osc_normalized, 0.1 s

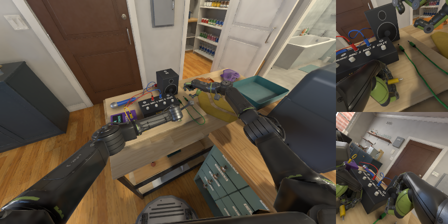R 676 -173 150, 26 58 -77, 41 65 64, 16, tips 17 25 106, 17 69 108, 6 43 74, -10 40 66, -21 39 60. L 599 -114 12, 14 -35 -93, -93 -36 0, 7, tips 18 -29 106, 19 -58 108, 6 -44 74, -10 -40 66, -21 -39 59. Base. Camera 104 -9 577, 70 -6 -72, -8 -100 0

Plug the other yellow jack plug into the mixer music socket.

[0.000, 0.000, 0.000, 0.000, 0.000, 0.000, 0.67, 0.000, 0.000, 0.000, 0.000, 0.000, 0.000, 0.000, 0.000, 0.000, 0.000, 0.000, 0.000, 0.000, 0.000, 0.000, 0.000, 0.000, 0.000, 0.000, 0.000, 0.000, 0.97, 0.001, -0.011, 0.003, 0.001, 0.006, 0.003, 0.000, 0.000, 0.000, 0.000, 0.000, 0.000, 0.000, 0.000, 0.000, 0.000, 0.000, 0.000]
